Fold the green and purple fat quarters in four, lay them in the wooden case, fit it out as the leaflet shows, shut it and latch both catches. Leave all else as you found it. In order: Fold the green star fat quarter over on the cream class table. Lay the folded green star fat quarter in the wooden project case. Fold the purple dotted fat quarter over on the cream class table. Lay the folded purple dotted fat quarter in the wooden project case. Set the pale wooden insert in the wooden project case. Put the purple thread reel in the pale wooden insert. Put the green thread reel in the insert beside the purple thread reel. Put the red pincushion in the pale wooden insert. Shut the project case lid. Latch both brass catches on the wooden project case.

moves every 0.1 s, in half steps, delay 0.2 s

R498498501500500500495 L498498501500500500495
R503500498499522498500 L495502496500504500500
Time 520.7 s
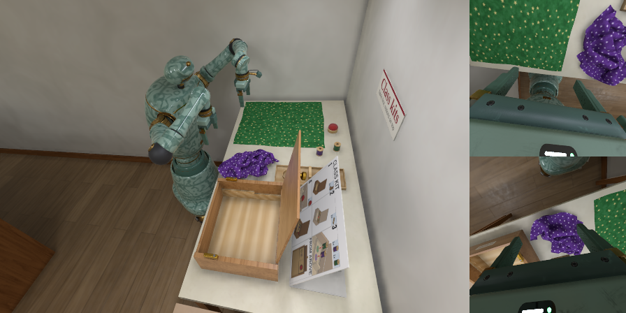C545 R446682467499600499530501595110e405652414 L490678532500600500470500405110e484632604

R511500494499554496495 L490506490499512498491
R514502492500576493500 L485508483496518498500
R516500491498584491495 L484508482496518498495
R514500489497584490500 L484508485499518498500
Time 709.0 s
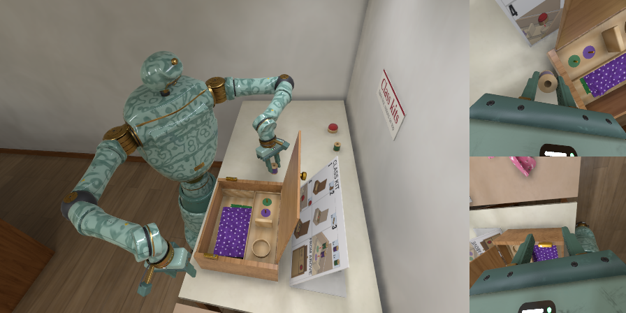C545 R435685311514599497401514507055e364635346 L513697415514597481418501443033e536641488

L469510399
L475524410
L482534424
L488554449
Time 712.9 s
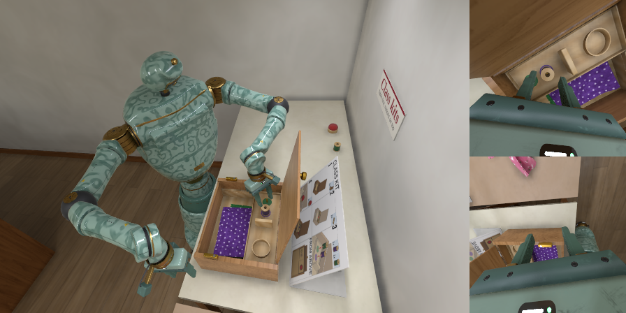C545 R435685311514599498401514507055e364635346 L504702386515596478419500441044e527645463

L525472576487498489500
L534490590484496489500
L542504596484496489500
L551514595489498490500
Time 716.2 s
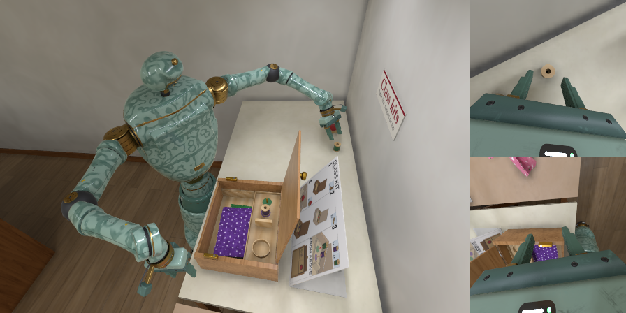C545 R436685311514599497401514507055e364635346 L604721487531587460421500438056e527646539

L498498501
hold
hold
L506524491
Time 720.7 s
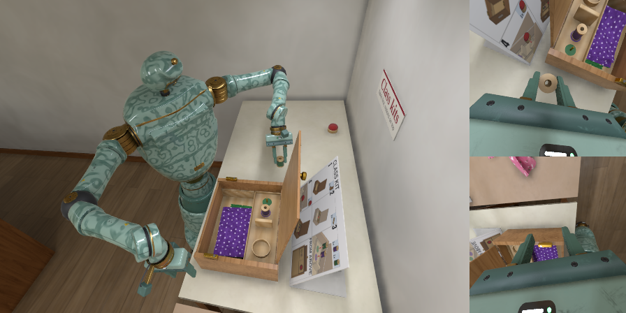C545 R435685311514599498401514507055e364635346 L521697426499587450400501503031e533644525

L453510411500504500500
L463526420
L476538433
L486556454
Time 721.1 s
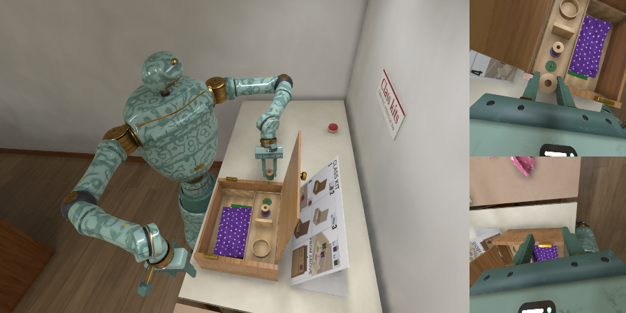C545 R435685311514599498401514507055e364635346 L508698405496587451400500509031e536647497

L493566476
L499546494
L500518500
hold
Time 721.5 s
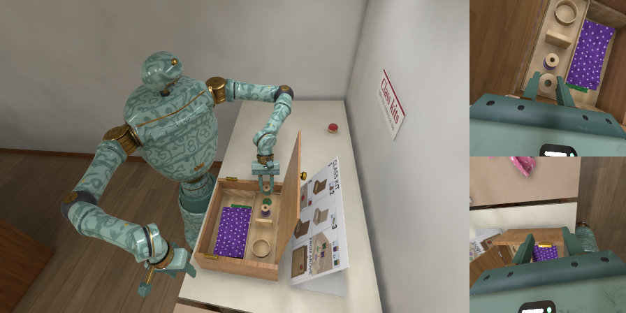C545 R436685311514599498401514507055e364635346 L505709396495587451400500509031e535653490

hold
hold
L501500502500502500500
L499504503
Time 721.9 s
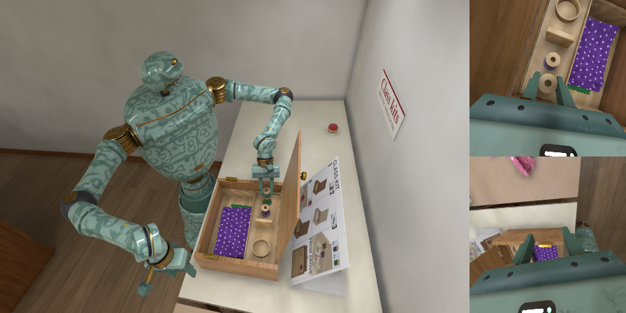C545 R435685311514599498401514507055e364635346 L505710396496587450400500509031e535654490

L499512503
L498520501
L498524501
L498526501
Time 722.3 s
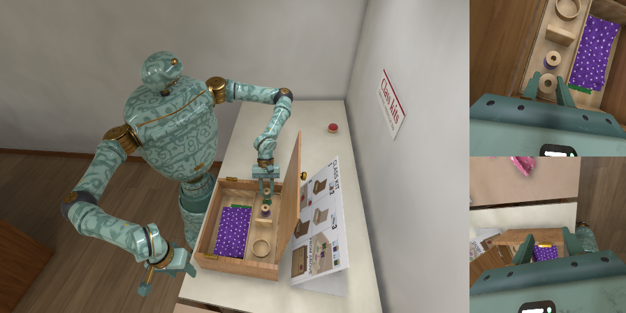C545 R435685311514599498401514507055e364635346 L505712396495587450400500510031e535654490

L500526500
L498528501
L499530503
L500524500
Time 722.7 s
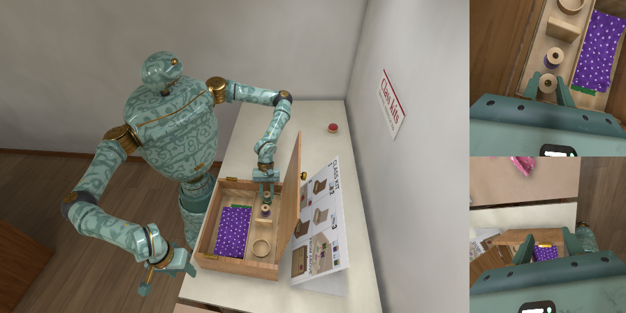C545 R435685311514599498401514507055e364635346 L505718396495587450400500510031e534657490

L500512500
hold
hold
L499502503500500500514
hold
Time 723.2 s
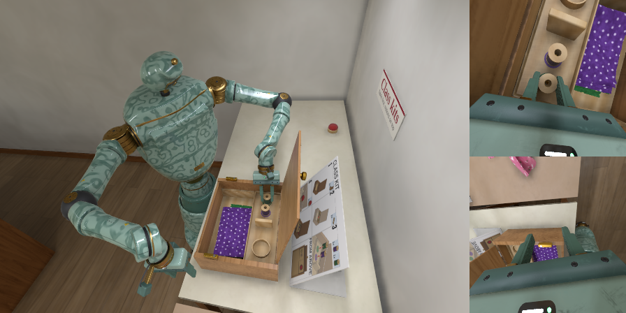C545 R435685311514599498401514507055e364635346 L505722396495587450400500510031e533660490

hold
hold
L498474501
L500430500
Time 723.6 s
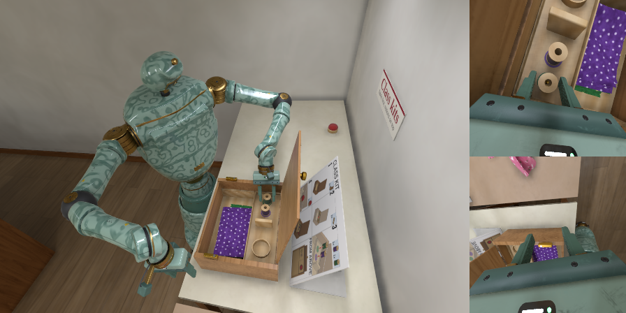C545 R435685311514599498401514507055e364635346 L505722397495587450400500510045e533660490

L499398503500498500500
L500392512500496500500e510434505
L503400524500492500500e510438520
L507406538500488500500
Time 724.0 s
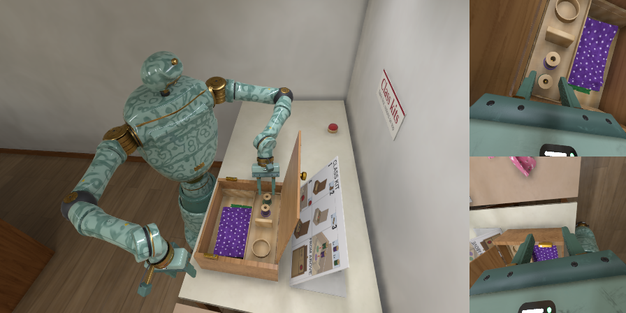C545 R435685311514599498401514507055e364635346 L505705397496586450400500508045e535651491

L509416558503482501500
L511424575503476501500
L515432589500472500500
L521444595500470500500
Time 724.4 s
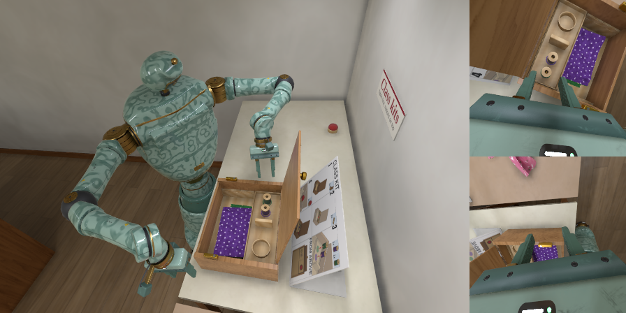C545 R436685311514599498401514507055e364635346 L507686409502587450400500496045e537640501

L532456598503466501500
L542472596503466501500
L555488593500464500500
L568504592500462500500
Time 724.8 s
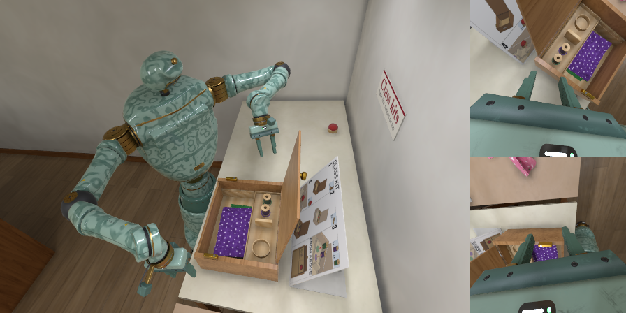C545 R435685311514599498401514507055e364635346 L512677426512586451403500476045e535636516

L580516589503462501500
L585524586503462501500
L587528585500462500500
L588530587500460500500
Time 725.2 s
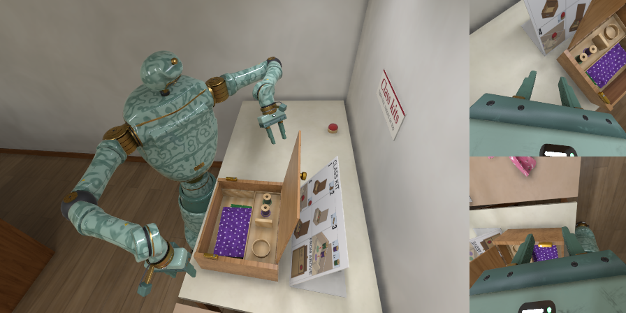C545 R435685311514599498401514507055e364635346 L529679447526586457414500448045e526638541

L586530588502460499500
L585530586502462499500e460510550
L585530586502462499500e462510542
L585528586500460500500e467508534
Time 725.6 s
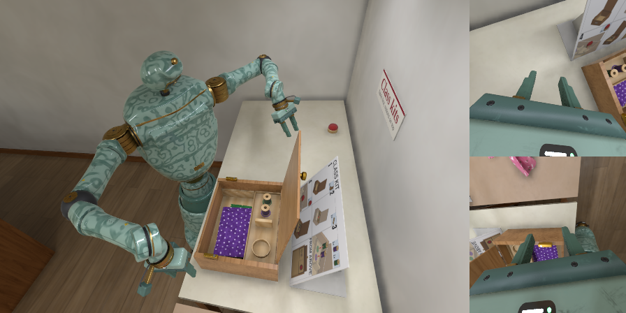C545 R435685311514599498401514507055e364635346 L547686465537587466432500426045e516640555

L586528588500460500500e473504526
L585528586500462500500e482504516
L586530588502462499500
L583530586502462499500
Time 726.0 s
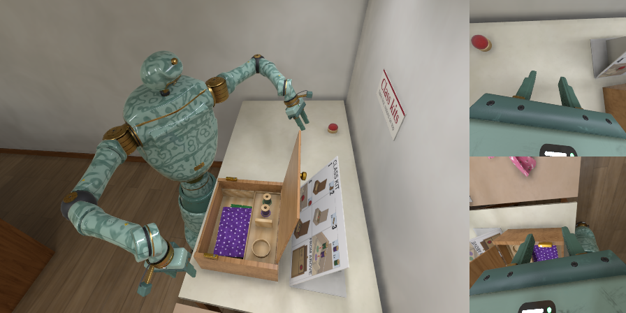C545 R435685311514599498401514507055e364635346 L563691481544587476452499412045e511641560

L583532586501464497500
L579536580499470498500
L579542576500476500511e513504490
L575548569502484499500e518510487
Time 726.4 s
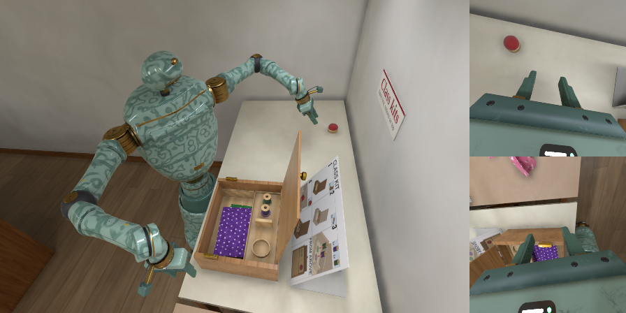C545 R435685311514599498401514507055e364635346 L582699501549587489479500402045e509641561

L572554561501490497511
L571560560
L569564556500498500510
L568564554
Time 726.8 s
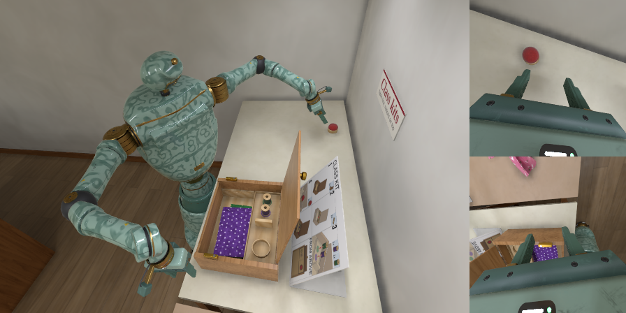C545 R435685311514599498401514507055e364635346 L598711515549587493487500401067e514642557

L554550542
L527524521501500497500
L508504505
hold
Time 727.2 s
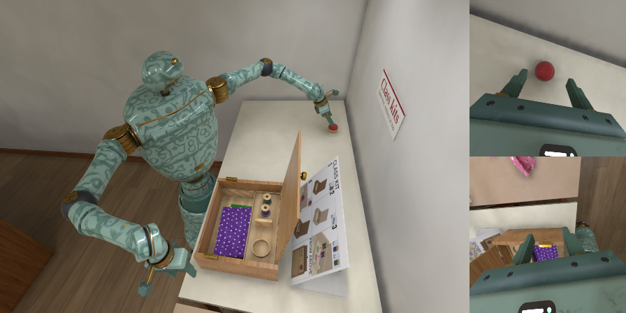C545 R436685311514599498401514507055e364635346 L608721523549587494488500401077e519643550

hold
L509524499
L517548501
L521554499
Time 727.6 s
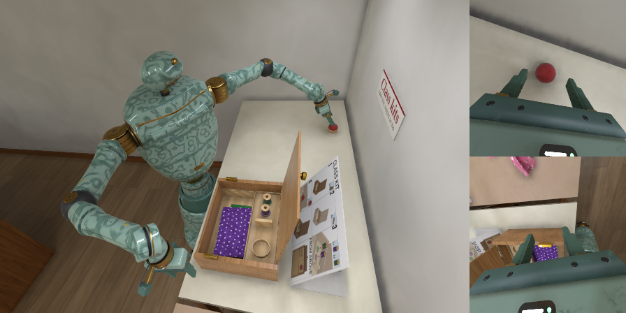C545 R435685311514599498401514507055e364635346 L609723523549587494488500401077e521643548

L521546499
L516534500
L514526501
L509514499
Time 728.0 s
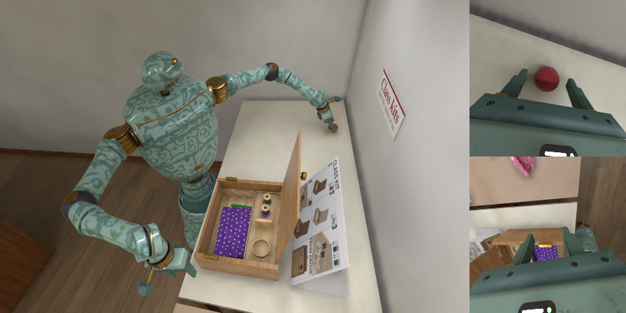C545 R436685311514599498401514507055e364635346 L613733523549587494488500401077e526647540

hold
L500500500
L498498501499500498460
L500498500500500500460
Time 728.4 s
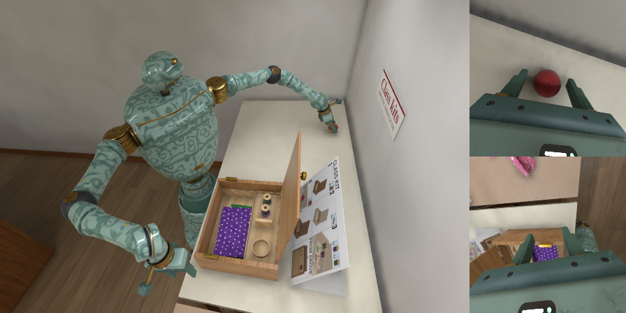C545 R435685311514599498401514507055e364635346 L615735523550587494488500401077e528648537

L500498500500500500460
L500500500500500500490
L498500501500500500490
L498500501500500500490
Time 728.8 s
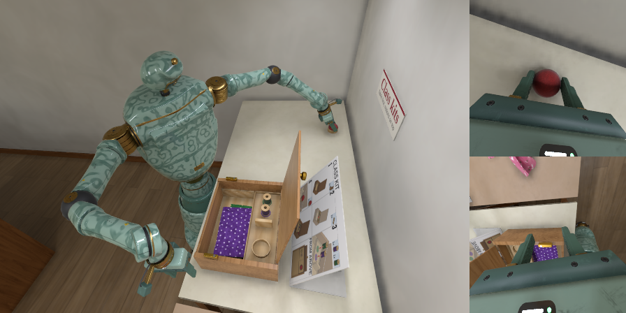C545 R435685311514599498401514507055e364635346 L615735523550586494488500401052e528648537

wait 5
L494462494500502500500
L484426486500504500500
L466418471500510500500
L450430453500514500500
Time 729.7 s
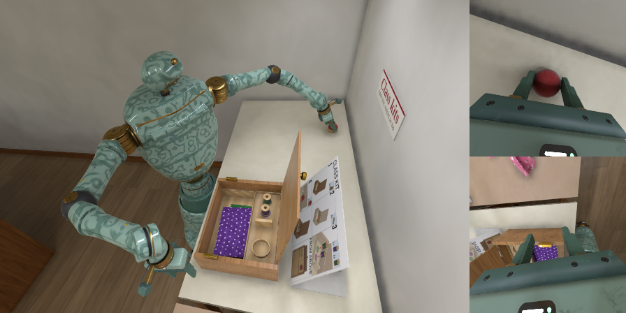C545 R436685311514599498401514507055e364635346 L614730522550586493487500401052e525645542

L436444438500518500500
L427452427500522500500
L419460421498524501500e469500533
L414466417498524501500e478504525
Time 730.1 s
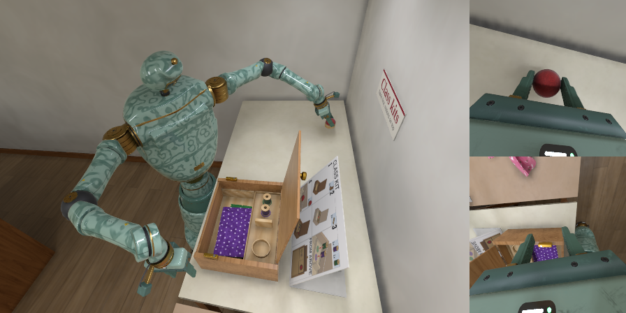C545 R436685311514599498401514507055e364635346 L603717512549586488476501403052e517642553

L414470412498524501500e488502514
L415472411501520502500e496500505
L415476411501518502500e503500493
L414480409500516500500e511498487
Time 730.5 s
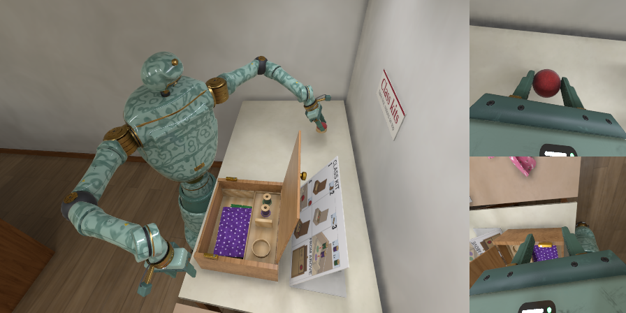C545 R435685311514599498401514507055e364635346 L585710494547586480460500408052e514642557

L413484408498514501500e520498479
L413486408498512501500
L415486411501512502500
L414486409501512502500
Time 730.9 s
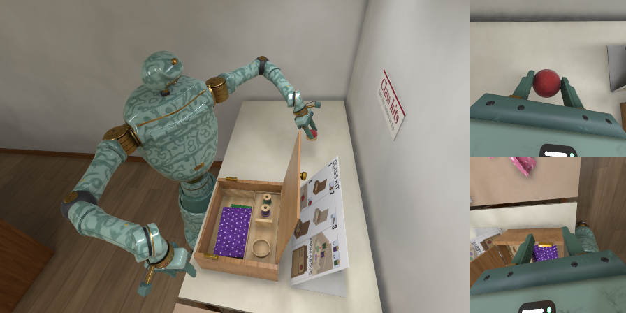C545 R435685311514599498401514507055e364635346 L568706475544586475451500413052e518642553

L417486410500512500500
L417484410498512501500
L414484409498514501500e545490416
L415486411500514500500
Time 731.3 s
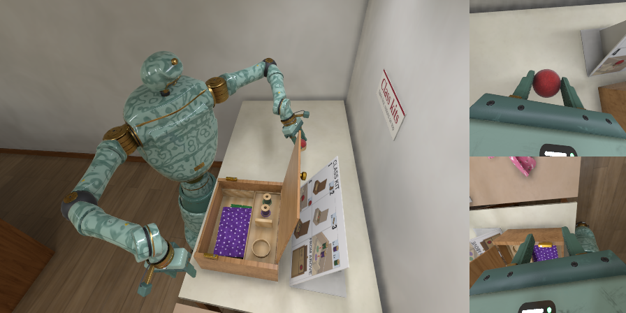C545 R435685311514599498401514507055e364635346 L550703456542586472444501417052e527642540

L417484410500512500500
L415486411501512502500
L415484411500512500500
L418484412500512500500
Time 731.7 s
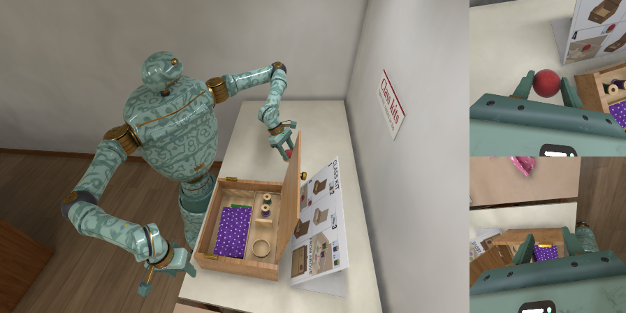C545 R435685311514599497401514507055e364635346 L532700436539586468437500423052e535639518

L417484410498512501500
L415484411498512501500e490478375
L420486411500512500500e479478377
L423486409500512500500e470484382
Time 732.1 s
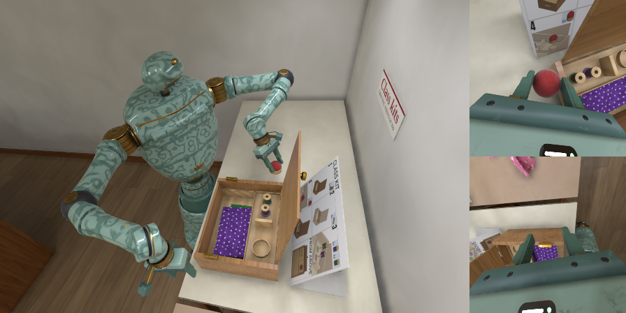C545 R436685311514599498401514507055e364635346 L515697417536586465430500428052e536636491

L434490404498514501500e465494397
L446492397498514501500
L463498394498514501500
L476502388498516501500
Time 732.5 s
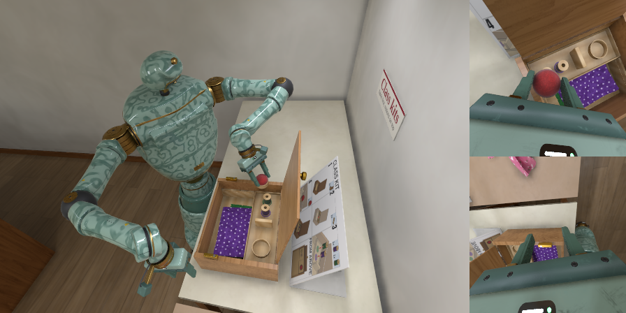C545 R435685311514599498401514507055e364635346 L500695397533587462424501435052e529633467

L486504382498516501500
L494506379497516499500
L498508382497514499500
L500512388497514499500
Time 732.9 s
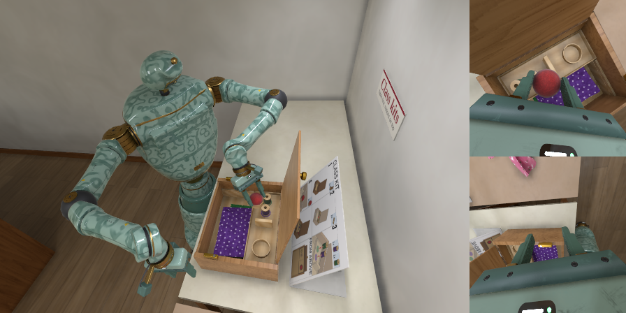C545 R436685311514599497401514507055e364635346 L495696373528587460418501443052e519638452

L499522402497512499500
L500534420497510499500
L502554445497508499500
L503564470
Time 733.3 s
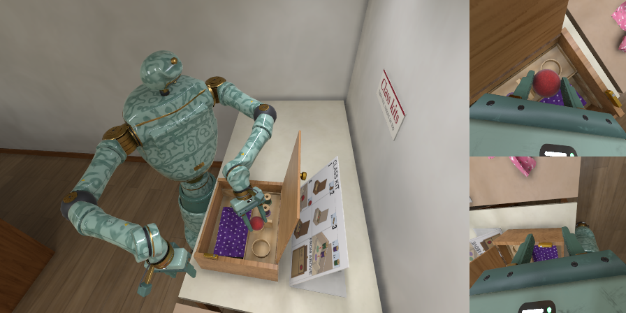C545 R435685311514599497401514507055e364635346 L494700350524587458413501451052e505645439

L505544490
L506516499
hold
hold
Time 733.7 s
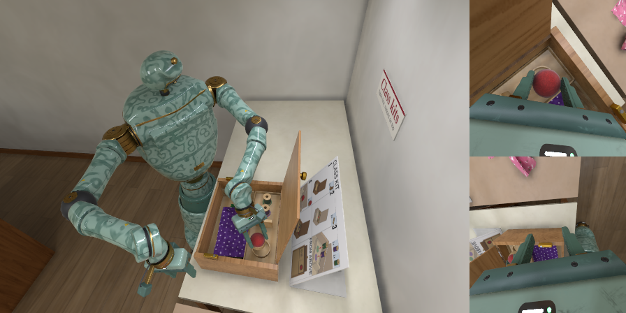C545 R436685311514599498401514507055e364635346 L494710344523587456412500453052e501651437

hold
hold
L504500502
hold
hold
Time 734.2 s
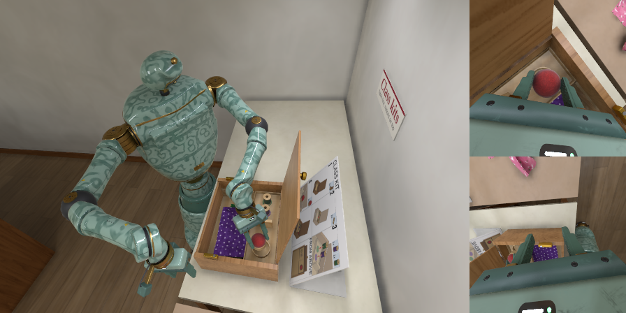C545 R435685311514599498401514507055e364635346 L495710344524587456412500453052e501651437

hold
L503506501
L504516500
L503522498
L503524498
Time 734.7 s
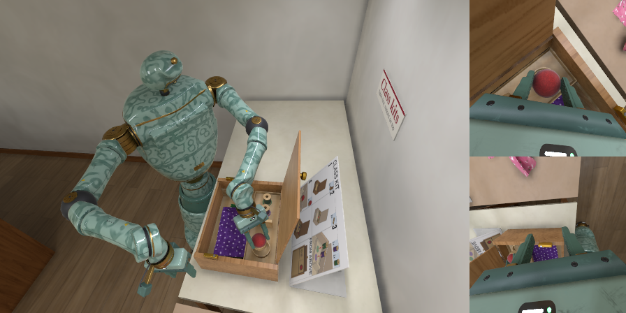C545 R435685311514599498401514507055e364635346 L495711344524587456412500453052e501652437

L502526499
L501528502
L498530501
L500526500
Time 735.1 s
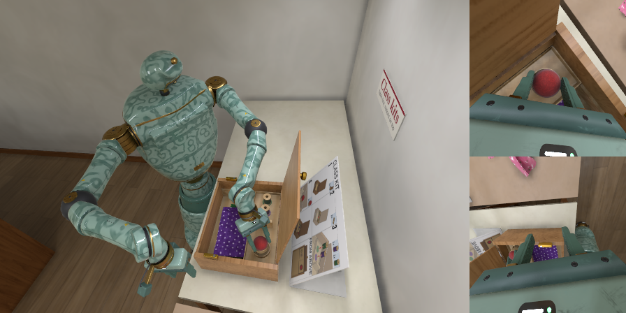C545 R435685311514599498401514507055e364635346 L496717343523587456412500453052e499656437

L500516500
L499506503
hold
L501502502500500500500
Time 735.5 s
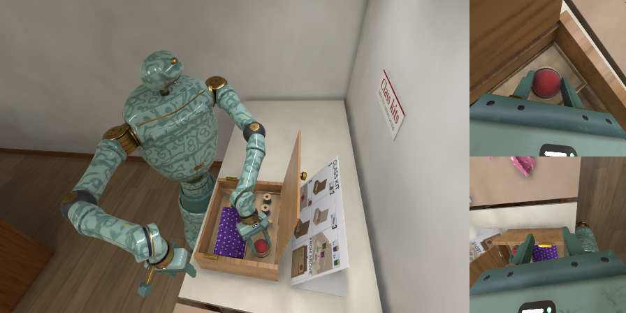C545 R435685311514599498401514507055e364635346 L496721343524587456412500453052e498658437

hold
hold
L501502502500500500514
hold
hold
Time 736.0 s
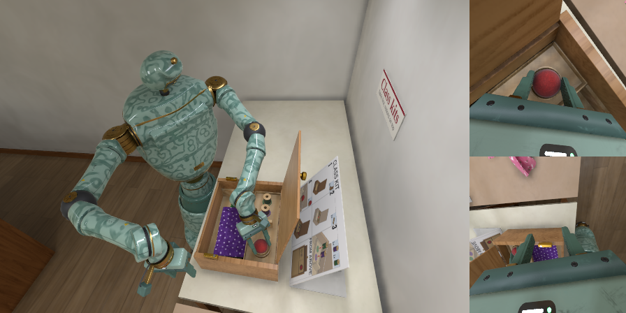C545 R435685311514599498401514507055e364635346 L496721343524586456412500453057e498658437

hold
L498490501
L498452501e514468496
L498410501
